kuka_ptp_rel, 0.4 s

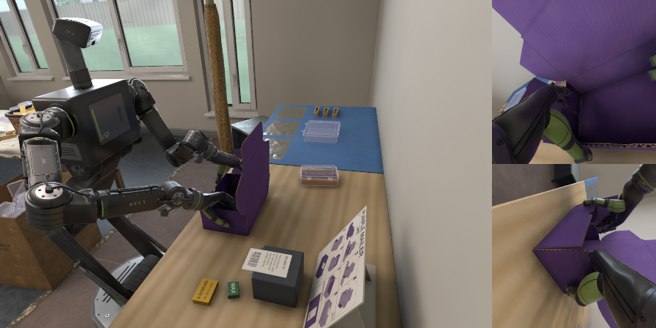R joints 68 44 -92 95 67 -23 -46, 560 -106 44, 63 1 -77, 0 100 1, 18, tips 15 34 122, 21 68 125, 4 66 124, -12 63 121, -28 65 109. L joints 25 3 -34 106 -21 -97 48, 510 95 69, 14 6 -99, -92 -36 -16, 96, tips 15 17 120, 21 -110 122, 4 -125 115, -12 -110 120, -28 -108 100. Torso joints 418. Base. Camera 904 -820 658, -31 83 -46, 95 31 -8

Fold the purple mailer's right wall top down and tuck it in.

R: PTP_REL {A1 0.00, A2 0.08, A3 -0.31, A4 -0.15, A5 0.17, A6 0.46, A7 -0.89}
R: GRIP(0.0)
R: SET_thumb({thumb_x 0.5, thumb_y 6.4, thumb_z -2.6})
R: SET_index({index_x -0.6, index_y -4.4, index_z -1.4})
R: SET_middle({middle_x -0.2, middle_y -3.2, middle_z -1.0})
R: SET_ring({ring_x 0.0, ring_y -1.8, ring_z 0.0})
R: SET_little({little_x -0.1, little_y -2.1, little_z 0.0})
L: PTP_REL {A1 -1.48, A2 1.31, A3 -3.45, A4 1.98, A5 -5.66, A6 2.73, A7 2.24}
L: SET_thumb({thumb_x -0.2, thumb_y -4.0, thumb_z 2.0})
L: SET_index({index_x 0.1, index_y 2.2, index_z 1.1})
L: SET_middle({middle_x -0.9, middle_y 1.4, middle_z 0.8})
